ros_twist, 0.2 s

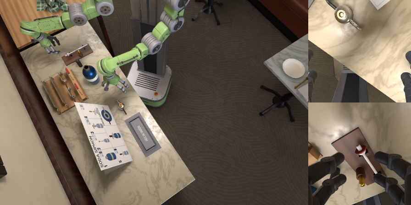R 290 -575 942, -17 16 -97, -92 -39 10, 42, tips 18 -29 146, 18 29 147, -18 29 147, -18 -29 147. L 456 -57 987, 0 0 -100, 0 -100 0, 126, tips 18 74 147, 18 -74 147, -18 -74 147, -18 74 147. Base. Camera 895 343 2180, -32 -10 -94, -30 95 0

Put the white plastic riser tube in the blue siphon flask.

right_twist: {linear: {x: 0.030, y: -0.018, z: -0.089}, angular: {x: 0.22, y: -0.04, z: 0.93}}
right_gripper: {position: 0.042}
right_thumb: {thumb_x: 0.000, thumb_y: 0.000, thumb_z: 0.000}
right_index: {index_x: 0.000, index_y: 0.000, index_z: 0.000}
right_middle: {middle_x: 0.000, middle_y: 0.000, middle_z: 0.000}
right_ring: {ring_x: 0.000, ring_y: 0.000, ring_z: 0.000}
left_twist: {linear: {x: 0.000, y: 0.000, z: 0.000}, angular: {x: 0.00, y: 0.00, z: 0.00}}
left_gripper: {position: 0.126}
left_thumb: {thumb_x: 0.000, thumb_y: 0.000, thumb_z: 0.000}
left_index: {index_x: 0.000, index_y: 0.000, index_z: 0.000}
left_middle: {middle_x: 0.000, middle_y: 0.000, middle_z: 0.000}
left_ring: {ring_x: 0.000, ring_y: 0.000, ring_z: 0.000}
cmd_vel: {linear: {x: 0.000, y: 0.000}, angular: {z: 0.00}}
